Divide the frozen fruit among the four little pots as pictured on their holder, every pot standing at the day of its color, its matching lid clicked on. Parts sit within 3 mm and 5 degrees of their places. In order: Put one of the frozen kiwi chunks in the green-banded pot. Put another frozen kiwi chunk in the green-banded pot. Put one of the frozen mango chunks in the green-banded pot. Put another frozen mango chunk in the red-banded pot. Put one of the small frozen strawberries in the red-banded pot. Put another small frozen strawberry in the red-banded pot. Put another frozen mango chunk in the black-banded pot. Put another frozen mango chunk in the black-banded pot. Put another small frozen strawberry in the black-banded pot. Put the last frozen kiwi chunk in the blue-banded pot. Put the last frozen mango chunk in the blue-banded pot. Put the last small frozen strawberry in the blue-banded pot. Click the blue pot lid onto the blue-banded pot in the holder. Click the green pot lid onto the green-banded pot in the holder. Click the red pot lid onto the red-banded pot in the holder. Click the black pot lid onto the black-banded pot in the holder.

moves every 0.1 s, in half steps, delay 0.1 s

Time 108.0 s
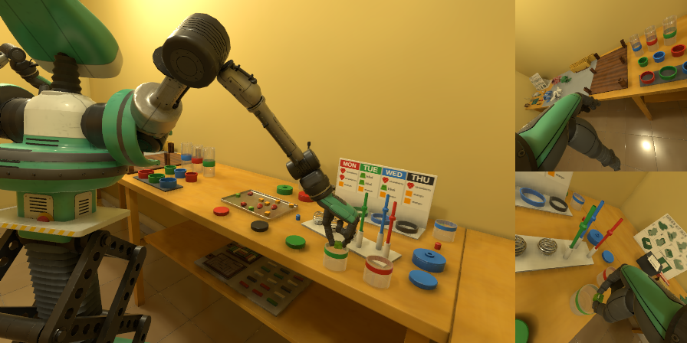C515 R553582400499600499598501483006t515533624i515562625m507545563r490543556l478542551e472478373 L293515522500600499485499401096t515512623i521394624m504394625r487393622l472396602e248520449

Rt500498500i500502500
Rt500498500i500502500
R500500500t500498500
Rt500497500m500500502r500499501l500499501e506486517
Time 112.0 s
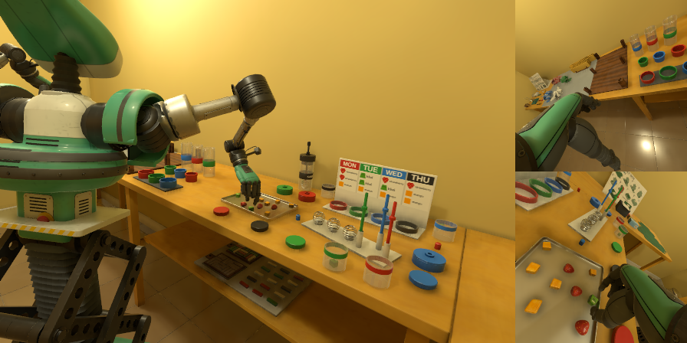C515 R497588486501600499558499418019t515523624i515571625m506543574r490540566l478539559e497494439 L293515522500600499485499401096t515512623i521394624m504394625r487393622l472396602e248520449

R500532497t500503500i500497500m500501500
R500528497500500503500i500497500m500500501
R501516499t500504500i500495500
R500506500t500504500i500495500
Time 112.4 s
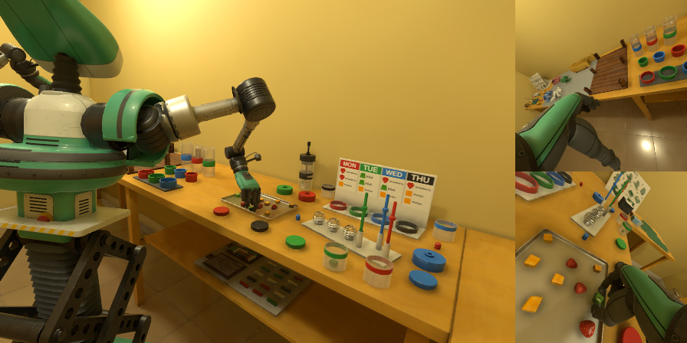C515 R497594485499600499558500419013t515527624i515567625m506543574r490540566l478539559e497496442 L293515522500600499485499401096t515512623i521394624m504394625r487393622l472396602e248520449

Rt500504500i500495500
R500502500t500504500i500495500
Rt500503500i501494500
Rt500503500i501494500
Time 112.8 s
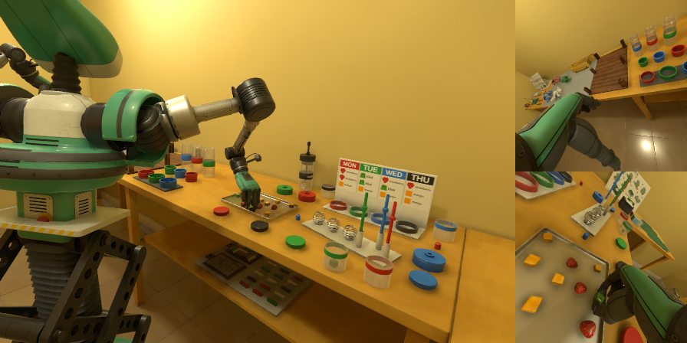C515 R497594485500600499558500419007t515532624i515563626m506543574r490540566l478539559e496496442 L293515522500600499485499401096t515512623i521394624m504394625r487393622l472396602e248520449

Rt500504500i501493499
R500496500t500503499i500495498
R500474500t501507498i501491497m500500498r500500498l501500499
R504446496t501512496i502489496m500500497r500500497l501501497
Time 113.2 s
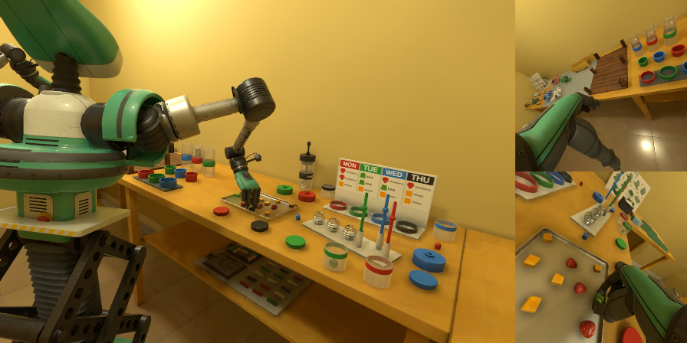C515 R497592485499600499558500419005t515532624i516560625m506543574r490540566l478539559e497495440 L293515523500600499486499401096t515512623i521394624m504394625r487393622l472396602e248520449

R511432483
R521434467501498499500t501512496i502489496m500500497r500500497
R531454455501492499500m500500497r500500497l500500498
R537474449499486499500m500500497l500500498e503486429
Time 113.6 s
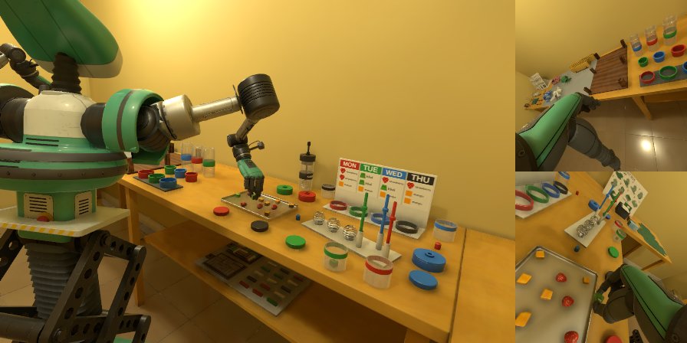C515 R501579479499600501560501420003t515533624i516559625m506544570r490540562l479540556e500496425 L293515522500600499485499401096t515512623i521394624m504394625r487393622l472396602e248520449

R544486439497482500500t502511497m500500497r500500497l500500498e482442445
R554492424499480499500i501489497m500500497l500501498e466418441
R558496411500482500500m500500497r500501497l500501498e458420438
R559498407499482501500
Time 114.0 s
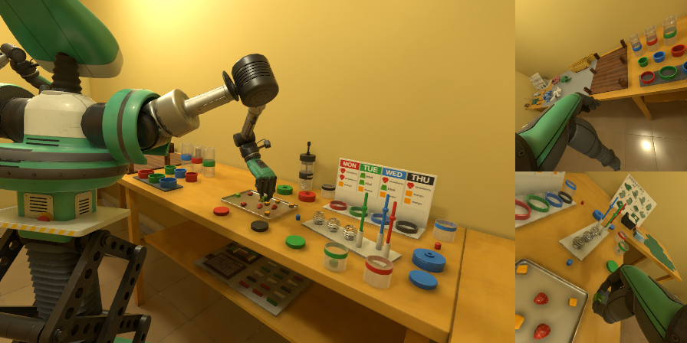C515 R512578464499600501571502430003t515533624i516559626m506544567r490540559l478541553e494481412 L293515523500600499486499401096t515512623i521394624m504394625r487393622l472396602e248520449

R561500408497480500500m500500497l500501498
R561500408499480499500r499501498
R559500410499482499500
R559498410499482499500m500501498r500501499
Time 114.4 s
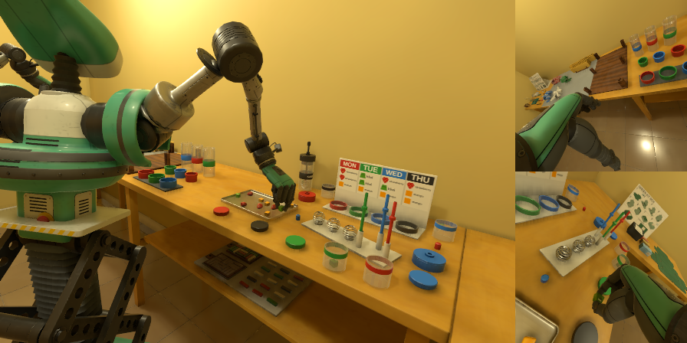C515 R525578444499600501581502441004t515533624i516559626m506544564r490542556l478542551e484470402 L293515522500600499485499401096t515512623i521394624m504394625r487393622l472396602e248520449

R561498411500482500500
R561498411500480500500r500502499
R561498411499480499500
R559498412499482499500
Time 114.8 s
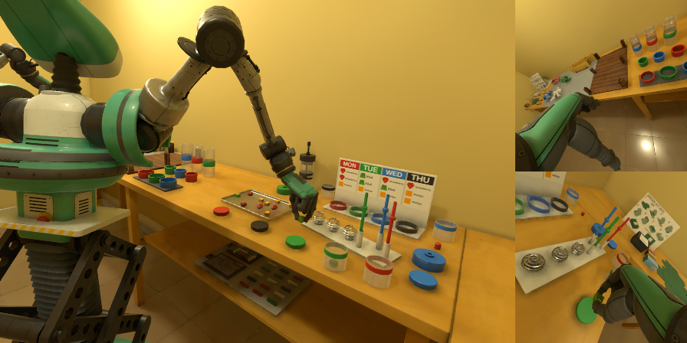C515 R538578425498600500589502454004t515533624i516559626m506545563r490543556l478542551e477466395 L293515522500600499485499401096t515512623i521394624m504394625r487393622l472396602e248520449

R558498414499482499500
R558498414499482499500
R552500425500482500500
R538504445500488500500e507504504
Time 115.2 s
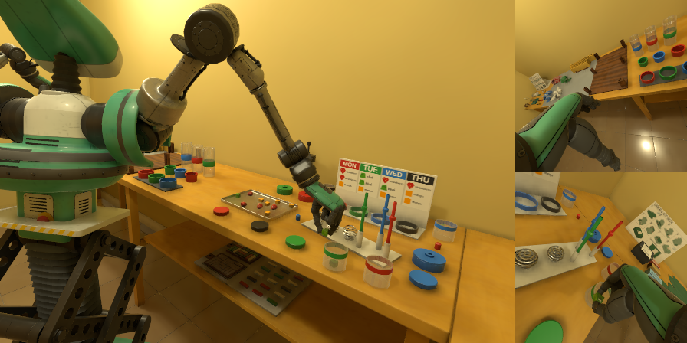C515 R550578407498600500594502467004t515533624i516559626m506545563r490543556l478542551e475466392 L293515522500600499485499401096t515512623i521394624m504394625r487393622l472396602e248520449

R523506466499492499500e507504507
R511502486e504502501
Re501500499
hold
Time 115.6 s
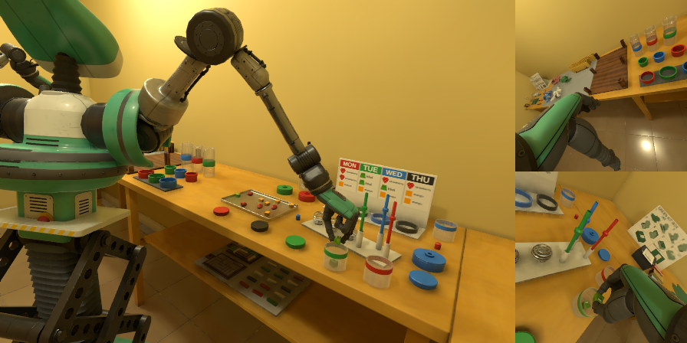C515 R553579402499600499596501470004t515533624i516559626m506545563r490543556l478542551e476466393 L293515522500600499486499401096t515512623i521394624m504394625r487393622l472396602e248520449

hold
R506508503
R511516506501500499500t501509498i501492498
R513518504t500503499i500497499
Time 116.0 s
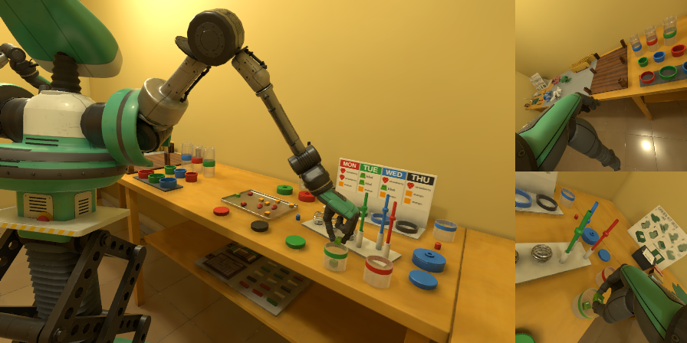C515 R554581403499600500596501470004t515533624i516559626m506545563r490543556l478542551e478468392 L293515522500600499485499401096t515512623i521394624m504394625r487393622l472396602e248520449

R513514501t500499500i500501500
R507508501t500498500
Rt500498500i500502500
Rt500498500i499502500
